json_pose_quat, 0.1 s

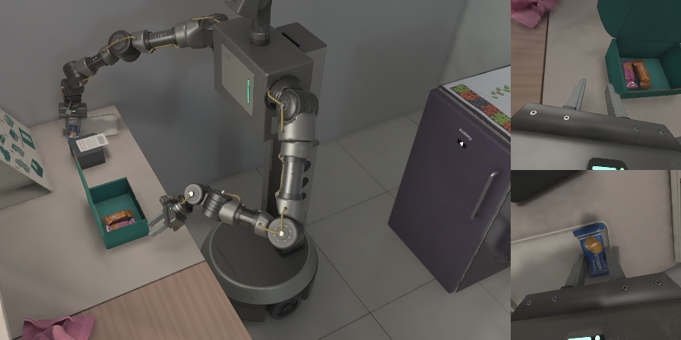R 602 -591 26, 20 3 -98, 96 -23 19, 34. L 538 154 110, 73 -23 -64, -30 -95 0, 36. Base. Camera 854 1274 1457, -39 -61 -69, -86 51 3
{"right": {"position": [0.602, -0.591, 0.026], "rotation": [0.051, 0.779, 0.619, 0.086], "gripper": 0.034}, "left": {"position": [0.538, 0.154, 0.110], "rotation": [0.065, 0.895, -0.139, 0.419], "gripper": 0.036}, "base": [0.000, 0.000, 0.000]}

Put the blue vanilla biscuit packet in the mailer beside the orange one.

{"right": {"rotation": [0.052, 0.779, 0.619, 0.086], "gripper": 0.032}}
